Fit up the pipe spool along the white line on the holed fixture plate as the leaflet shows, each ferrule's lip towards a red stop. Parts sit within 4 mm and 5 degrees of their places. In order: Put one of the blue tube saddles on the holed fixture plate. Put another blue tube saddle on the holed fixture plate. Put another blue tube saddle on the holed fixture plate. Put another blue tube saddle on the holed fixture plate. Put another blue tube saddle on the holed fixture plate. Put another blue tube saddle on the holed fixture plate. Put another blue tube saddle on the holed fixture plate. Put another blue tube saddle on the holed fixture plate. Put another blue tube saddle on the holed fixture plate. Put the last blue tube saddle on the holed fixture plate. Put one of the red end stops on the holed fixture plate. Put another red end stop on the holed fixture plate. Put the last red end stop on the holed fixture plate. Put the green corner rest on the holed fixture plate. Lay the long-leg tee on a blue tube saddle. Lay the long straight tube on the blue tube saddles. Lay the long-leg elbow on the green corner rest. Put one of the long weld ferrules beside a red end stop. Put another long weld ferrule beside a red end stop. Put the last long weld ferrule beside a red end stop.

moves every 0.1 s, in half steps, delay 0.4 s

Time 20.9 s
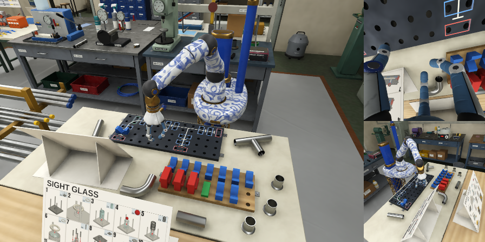C537 R470677448498600495547496412067t500418646i518511646m482510647e531583498

R574500439496538507500e563524474
R578502437495540506500e560528475
R580504433495540506500
R583506430495536506500
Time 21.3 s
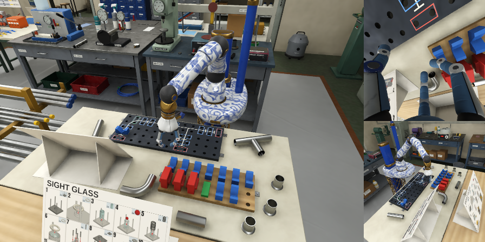C537 R485676435492600495520497402067t500418646i518511646m482510647e544586493

R581510429495534506500
R565518444495526506500
R544524462495518504500
R522518480
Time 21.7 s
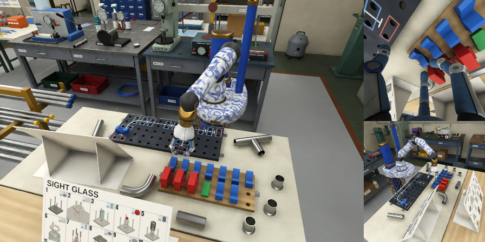C537 R501677421485599497491495400067t500418646i518511646m482510647e556593487

R506508492498502499500
R500500500
hold
Rt500499499
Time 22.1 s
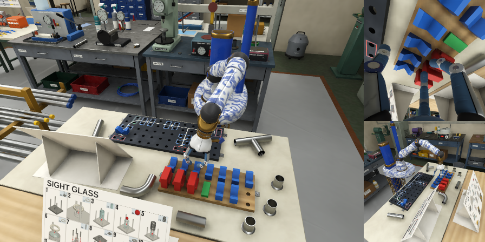C537 R513681411480598497474492404067t500418646i518511646m482510647e562600483

R497502501
R495504502503502499500t500499500
R495508502t500499500
R498514499
